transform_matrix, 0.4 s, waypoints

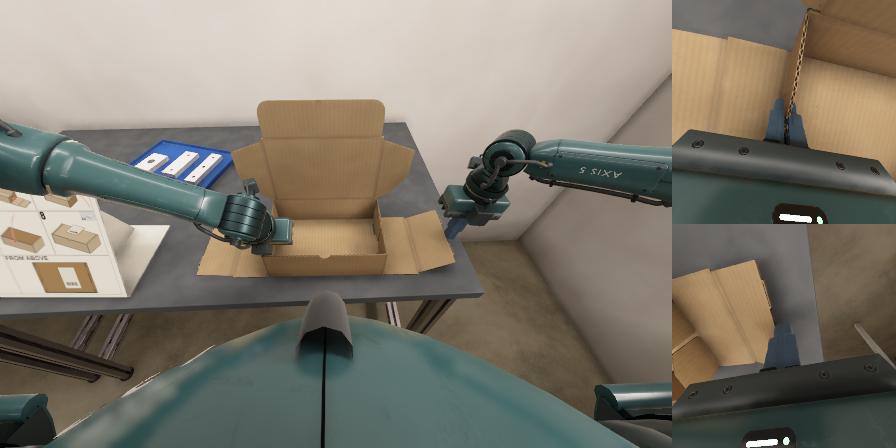R 442 -273 45, 0 10 -99, -1 -99 -10, 0. L 458 129 18, 47 -1 -88, -3 -100 -1, 3. Base. Head -2 50. Camera 104 -3 482, 65 -2 -76, -3 -100 0
right matrix: 1.000 -0.014 0.004 0.442 -0.014 -0.995 0.100 -0.273 0.002 -0.101 -0.995 0.045; gripper: 0.000
left matrix: 0.882 -0.032 0.470 0.458 -0.031 -0.999 -0.009 0.129 0.470 -0.006 -0.882 0.018; gripper: 0.003
base: 0.000 0.000 0.000
head: -0.033 0.866

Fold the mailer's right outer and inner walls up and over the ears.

right matrix: 1.000 -0.007 0.003 0.443 -0.007 -0.930 0.367 -0.235 0.000 -0.367 -0.930 0.063
left matrix: 0.882 -0.030 0.470 0.459 -0.039 -0.999 0.009 0.129 0.469 -0.026 -0.883 0.006; gripper: 0.000
